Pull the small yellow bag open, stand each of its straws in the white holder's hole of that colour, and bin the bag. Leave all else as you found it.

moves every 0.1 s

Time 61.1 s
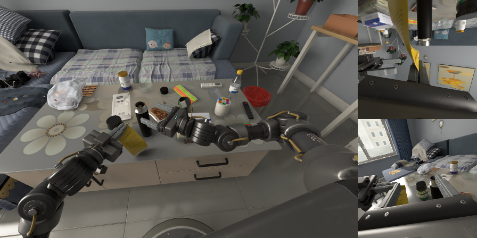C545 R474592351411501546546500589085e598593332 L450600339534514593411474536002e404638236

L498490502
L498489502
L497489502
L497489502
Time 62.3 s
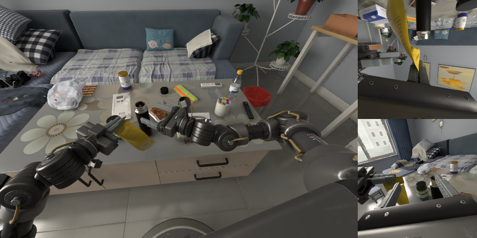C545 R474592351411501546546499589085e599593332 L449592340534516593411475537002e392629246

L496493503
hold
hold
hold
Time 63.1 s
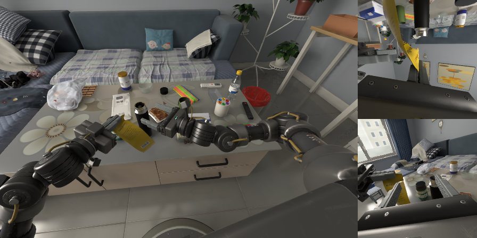C545 R474593351411501547547500589085e599593332 L448590341533514593411474536002e392629246

R499500500
L500501500
hold
hold
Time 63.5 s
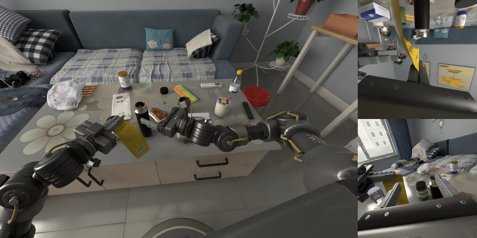C545 R474593351411501546546500589085e598593332 L448591341534515593411474536002e392629246

L500498500
hold
hold
R501499500
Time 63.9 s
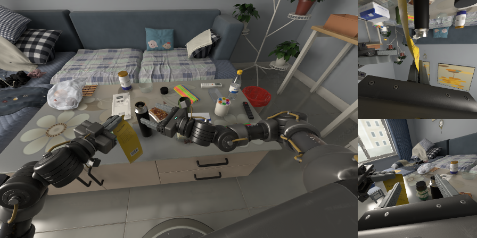C545 R474593351411501546546500589085e598593332 L448591341534515593411474536002e392629246

L502500500
R501499500
hold
hold
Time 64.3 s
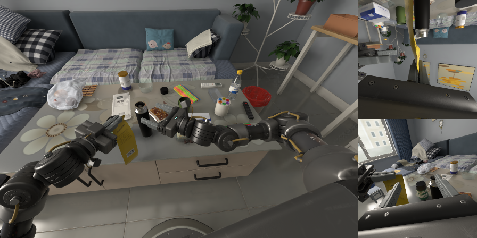C545 R474593351411501546546500589085e599593332 L448591341534515593411474536002e392629246

L500499500
hold
hold
hold
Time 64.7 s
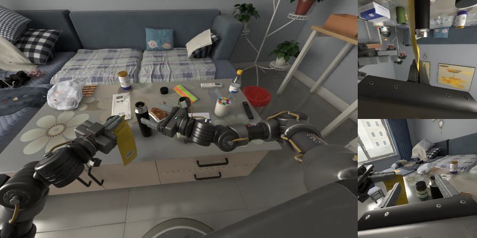C545 R474593351411501546546500589085e599593332 L448591341534515593411474536002e392629246

L499499500
hold
hold
hold
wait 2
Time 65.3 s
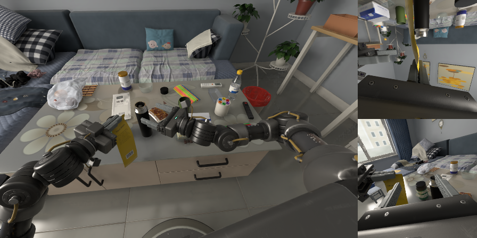C545 R474593351411501546546499589085e599593332 L448590341534515593411474536002e392629246

hold
hold
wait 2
R499500500 L501499501500501499500
R497500500 L500497503500501498500
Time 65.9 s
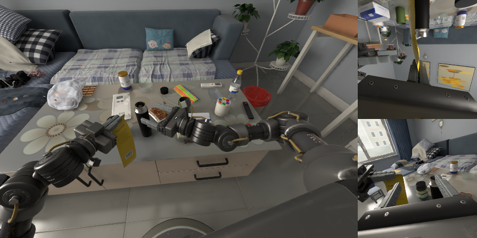C545 R474593351411501546546499589085e599593332 L448591341534515593411474537002e392629246

R494499499 L499496506500501496500
R491499499 L498495508501501495500
R487499499 L496494510501502494500
R483500499 L495493512501502494500
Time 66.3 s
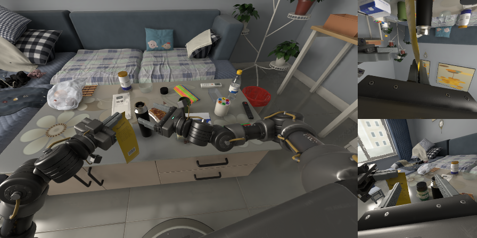C545 R471592351412501547547499588085e595594333 L448589344537512592410479539002e392628247

R481500499 L493492514501502493500
R477500498 L491491516501502492500
R473500496 L489490518501502492500
R468499495 L487489521501501491500e501497511
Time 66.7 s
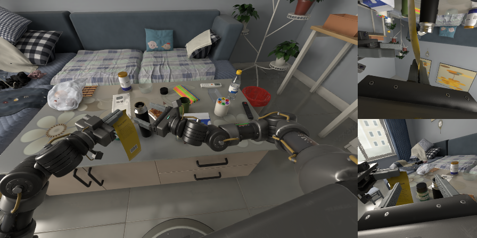C545 R467593352412501548548499588085e591595334 L448588346541509591411485542002e391628249

R461499494 L485486525501502489500e502496513
R453499493 L483484529501502487500e502495515
R449496488499496503500 L481484530501500488500
R444495485 L479483533502499488500
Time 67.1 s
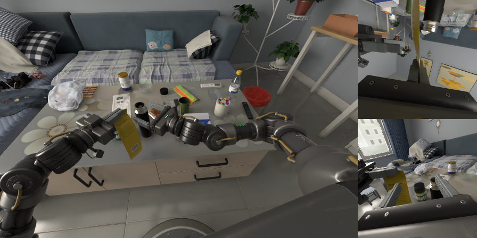C545 R466594355414502551551497586085e588596335 L449587348547507588412491547002e390628250

R440495483 L478482534502499489500
R437494480e444508509 L477483535502498489500
R436494479498493504500e443508509 L476483535
R496504503499500499500 L496504503499500499500 B500500500
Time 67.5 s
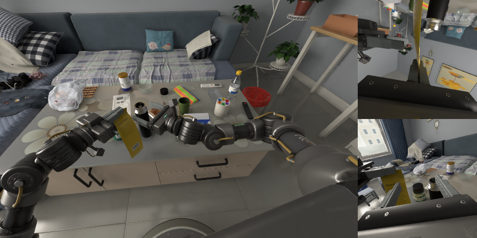C545 R465594357415502552552497585085e587596335 L449585349549504587413494549002e390628250

hold
hold
hold
hold
L496504503500500501506
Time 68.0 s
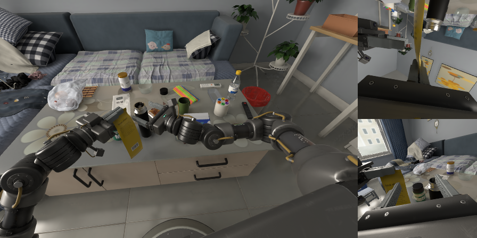C545 R464594357415503552552497585085e586596336 L448586348548504587413495549002e390628250

L495504504500500500500
L494503506
L492502507
L491502509500499498500
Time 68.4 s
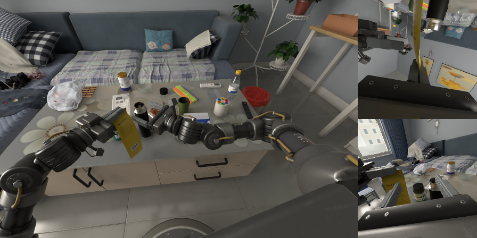C545 R464594356414503551551497586085e587596336 L448585348549504587413494549002e390628250

L489500511
R497504503 L488499513500499498500
L486499516500499497500
R498503503 L484497519500498497500
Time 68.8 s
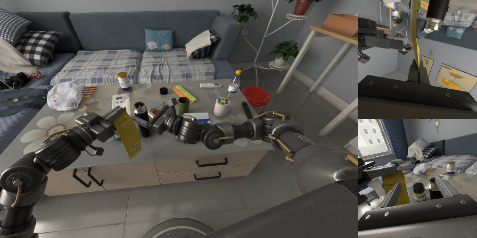C545 R464594356414503551551497586085e587596336 L448585349549504587413495549002e390628250

L482496521
L480495524501497497506
L478494526501497496500
L476493528501496496500
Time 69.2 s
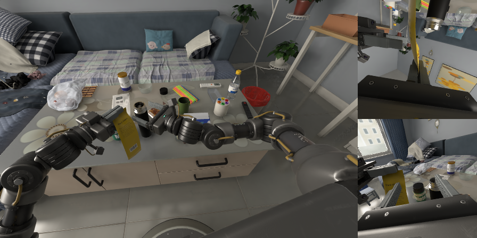C545 R464594356414503551551497586085e587596336 L448585349550503587413496550003e390627251

L475493530
L473492531501496495506
L473492532
L472492532
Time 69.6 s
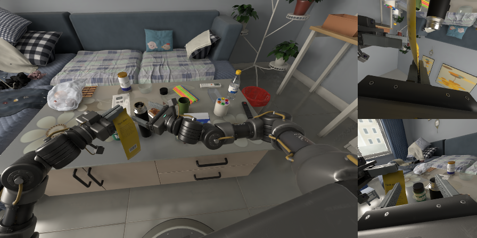C545 R464594356414503551551497586085e587596336 L448585350550503586414496550003e391627251

L472492532500495495500
L472493532
hold
hold
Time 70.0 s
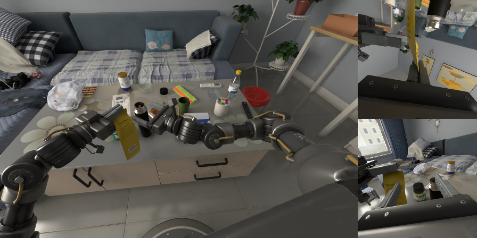C545 R465594356414503551551497586085e587595336 L448584350551502586414496551003e391627251

hold
R497504503 L497505502499500500500 B500500500
L498505501
hold
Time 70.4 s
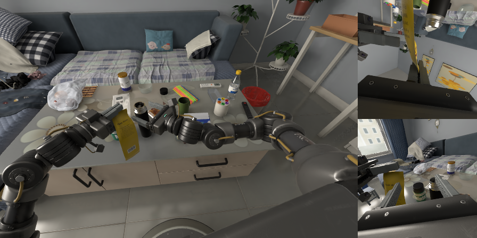C545 R465594356414503551551497586085e587595336 L448584351551501586414497551002e391627252

hold
hold
L498504501500500500490
hold
hold
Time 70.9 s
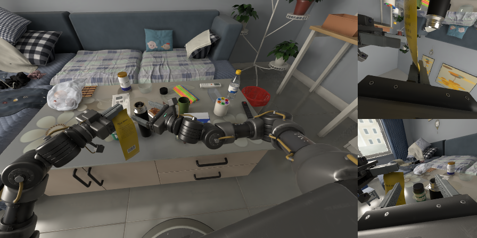C545 R465593356414502551551497586085e587595336 L448584350550502586414496550002e391627251

hold
hold
R497506502
L496505503
R497505501
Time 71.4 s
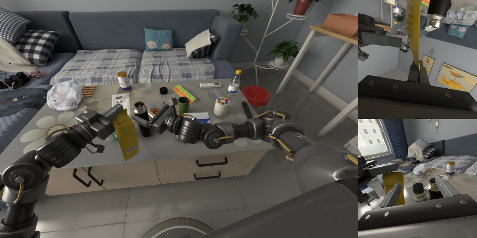C545 R465594356414503551551497586085e587596335 L448584350550501586414496550002e391628251

R497505501
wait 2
R497505500
R496505499
R496505498498500499500
R495505496498500500500
R494506495
R493506493
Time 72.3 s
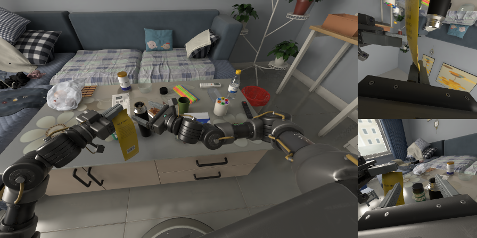C545 R465594356415503552552497585085e587596335 L448584350550501586414496550002e391628250

R492506491497500501500
R491506489
R490507487
R489508484496499501500
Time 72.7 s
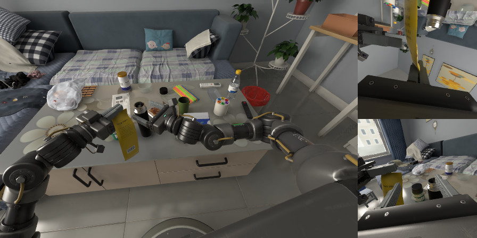C545 R465594357416502554554497584085e587597335 L448584350550501586414496550002e392628250

R488508482
R487509480495498501500
R486510479
R485510477495497502500
